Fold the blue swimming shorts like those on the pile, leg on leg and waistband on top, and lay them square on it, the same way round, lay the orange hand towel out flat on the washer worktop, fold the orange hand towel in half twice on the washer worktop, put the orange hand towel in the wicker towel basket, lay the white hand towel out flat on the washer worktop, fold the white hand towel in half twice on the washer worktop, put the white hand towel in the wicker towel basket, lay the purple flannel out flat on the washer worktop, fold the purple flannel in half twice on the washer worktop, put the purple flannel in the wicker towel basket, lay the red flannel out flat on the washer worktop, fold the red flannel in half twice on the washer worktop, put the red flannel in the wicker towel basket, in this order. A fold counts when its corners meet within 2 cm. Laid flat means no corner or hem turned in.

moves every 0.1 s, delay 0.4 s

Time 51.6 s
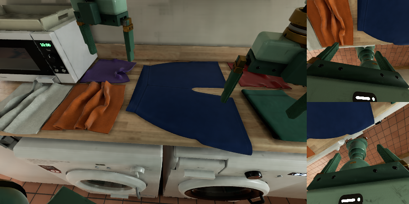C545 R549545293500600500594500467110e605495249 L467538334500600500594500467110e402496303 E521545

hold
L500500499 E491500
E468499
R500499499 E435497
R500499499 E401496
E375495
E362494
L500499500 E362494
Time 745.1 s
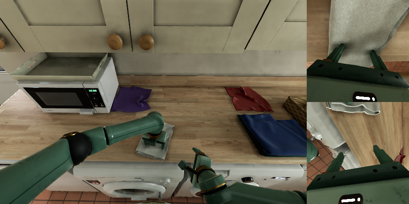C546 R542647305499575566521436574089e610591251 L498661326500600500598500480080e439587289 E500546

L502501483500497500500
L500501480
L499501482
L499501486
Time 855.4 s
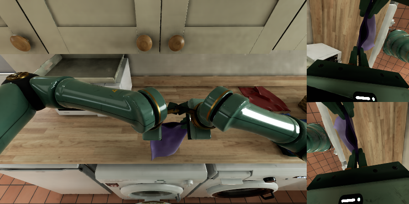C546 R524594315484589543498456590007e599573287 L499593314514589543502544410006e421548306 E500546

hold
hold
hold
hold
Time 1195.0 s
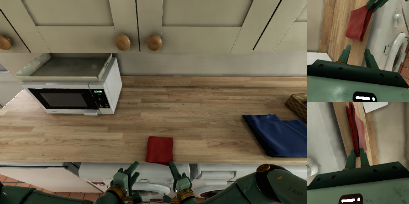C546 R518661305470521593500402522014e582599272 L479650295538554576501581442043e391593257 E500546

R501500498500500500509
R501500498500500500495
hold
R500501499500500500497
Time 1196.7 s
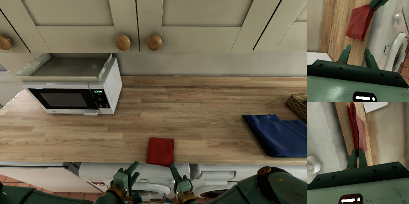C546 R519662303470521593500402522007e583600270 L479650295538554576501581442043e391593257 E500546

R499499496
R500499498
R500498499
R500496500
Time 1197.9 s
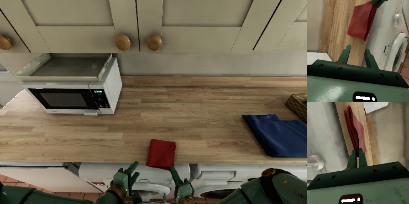C546 R519659299470522593500403523007e585599269 L479650295538553576501581442043e391593257 E500546

R500499504
R500499502
hold
hold
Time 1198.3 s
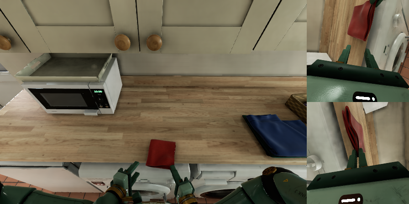C546 R519658301469521593500403522007e585598271 L479650295538553576501581442043e391593257 E500546

R500500500
hold
hold
R500500499
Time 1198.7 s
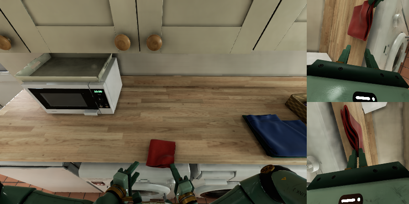C546 R519658302470521593500402522007e585598271 L479650295538554576501581442043e391593257 E500546

R500500498
R500500496
R500499495
R500499496
R500499497500500500506
R500500498
R500500498500500500497
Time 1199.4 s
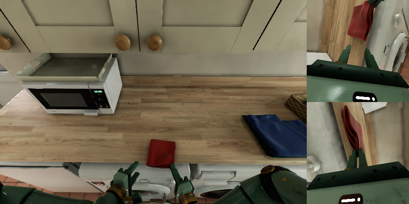C546 R519658301470521593500402522007e585599270 L479650295538554576501581442043e391593257 E500546

hold
hold
hold
hold
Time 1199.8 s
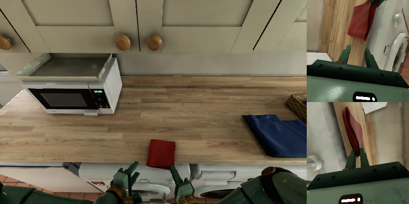C546 R519658300470521593500402522014e585599270 L479650295538553576501581442043e391593257 E500546

hold
R500501500500500500506
R500502501500500500510
R500502501
R500503500500500500503
R500504500
R500503499
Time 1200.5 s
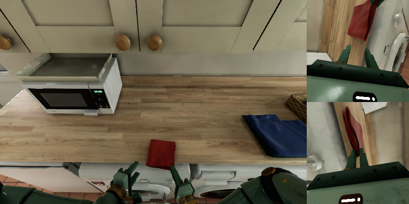C546 R519658299470521593500402522021e585599269 L479650295538554576501581442043e391593257 E500546

R500502498
R501501497
R501500497
R501500497
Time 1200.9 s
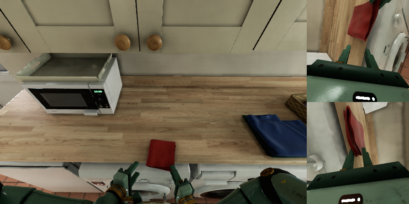C546 R519660300470521593500402522024e584600269 L479650295538554576501581442043e391593257 E500546

R501500497
R500500497
hold
hold
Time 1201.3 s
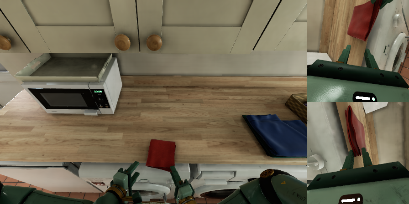C546 R519660299470521593500402522024e584600268 L479650295538553576501581442043e391593257 E500546

hold
R500500500500500501497
hold
R501501499500500500495
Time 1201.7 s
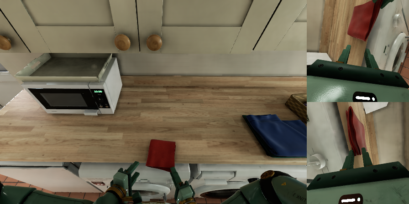C546 R519660298470521593500402522024e584600268 L479650295538553576501581442043e391593257 E500546

R501502499500500499488
R500503499
R499502499500500500497
R500501499
R500501499
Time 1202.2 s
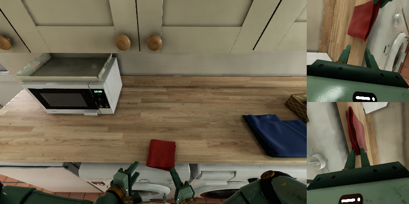C546 R520661298469521593500402522009e584600268 L479650295538553576501581442043e391593257 E500546

hold
hold
R500500500
hold
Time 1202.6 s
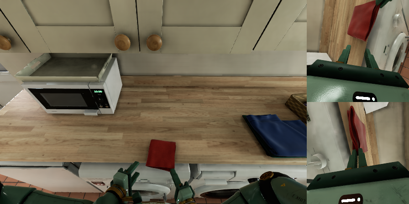C546 R520661297470521593500402522006e584601267 L479650295538553576501581442043e391593257 E500546

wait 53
R500498500
R500497501
R500496501
R500496502
R501497502
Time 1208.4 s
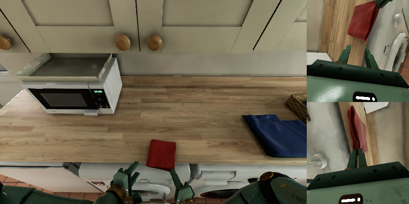C546 R520662297470521593500402522006e584601267 L479650295538553576501581442043e391593257 E500546

R500498503
R500498503
R500498503
R500499503
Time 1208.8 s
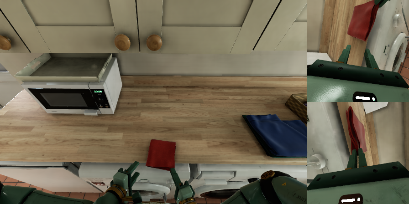C546 R520660298470521593500403522006e585600268 L479650295538553576501581442043e391593257 E500546

hold
R499500502
hold
hold
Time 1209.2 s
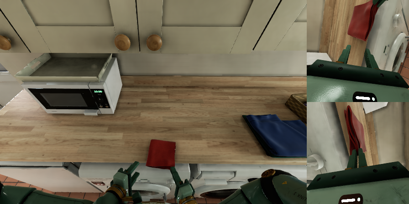C546 R520660299470521593500402522006e585600269 L479650295538553576501581442043e391593257 E500546

hold
L504502500502501500503
L509505500504501499507
L514507499506502499500
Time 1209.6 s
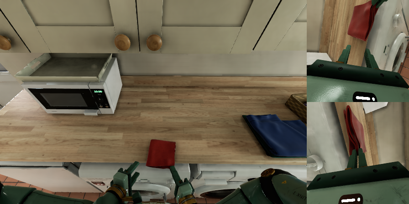C546 R519660300470521593500402522006e585600269 L479650295538554576501581442043e391593257 E500546

L517508499507502499504
L517509499507502499500
L517509500508502499503e519511501
L517509500508502499500
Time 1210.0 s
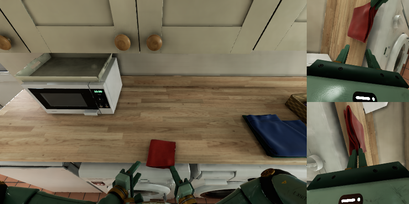C546 R519660300470521593500402522006e585600269 L482652295540549578501584446050e395596257 E500546

L518509500508502499503
L517509500507503499500
L517508501507503499503
L517508502507502499500
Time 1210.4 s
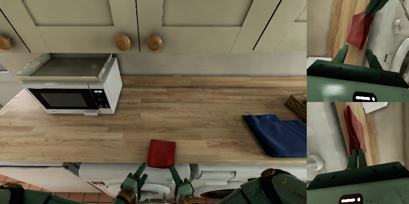C546 R519660300470521593500402522006e585600269 L490656295543539582500590457057e403601257 E500546

L518507503506501499500
L518506505505501500500
L518506507503500500503
L516504510502500500500
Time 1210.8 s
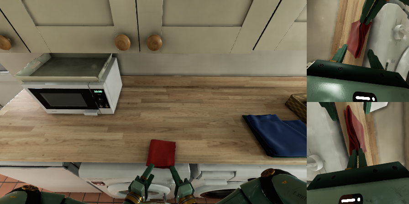C546 R519660300470521593500402522006e585600269 L497660296546529584500594467063e411605256 E500546

L514503512
L512502514e514499510
L510501516500500500500
L508500515
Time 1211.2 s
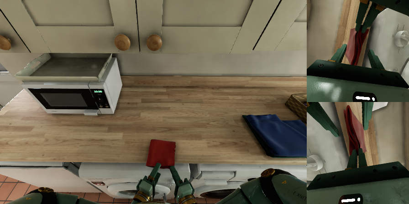C546 R519660300470521593500402522006e584600269 L505662299547524585501596473066e420608256 E500546

L507499513
L505499509
L504498506
L502499503
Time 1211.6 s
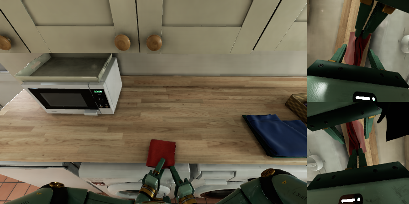C546 R519660300470521593500402522006e584600269 L509663305547523585501596473066e424607259 E500546

hold
hold
hold
L500498500501500500494
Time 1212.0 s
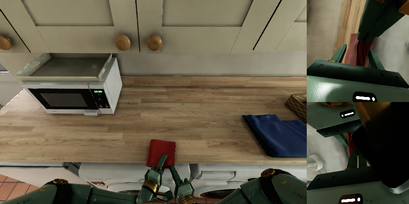C546 R519660300470521593500402522006e584600269 L511662308547524585500596473066e427607261 E500546

L500497500502500500488
L500496499502500500500
L500496498502500500494
L499496498502500500500
L500495497503500500494
L500496496503500500500
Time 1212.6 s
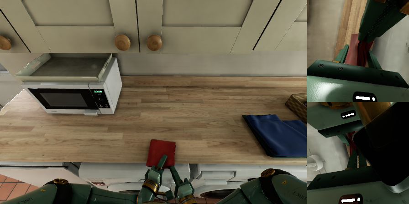C546 R519660300470521593500402522006e584600269 L511662308547522586500597475054e427607261 E500546

L500496496502500500495
L500497496502500500500
L500498497502500500490
L500500497
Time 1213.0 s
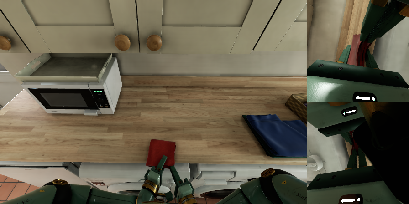C546 R519660300470521593500402522006e584600269 L511660307547519586500598478042e427607260 E500546

L500502497501500500487
L500503498
L500503498500500500492
L500504499
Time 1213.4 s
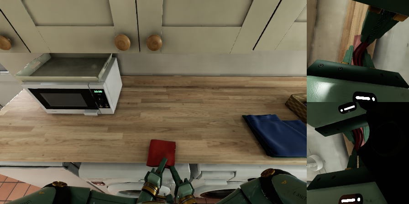C546 R519660300469521593500402522006e584600269 L511659306547517587500598481027e427608260 E500546

L500503499500500500495
L500502499500500500495
L500501499500500500495
R500499500
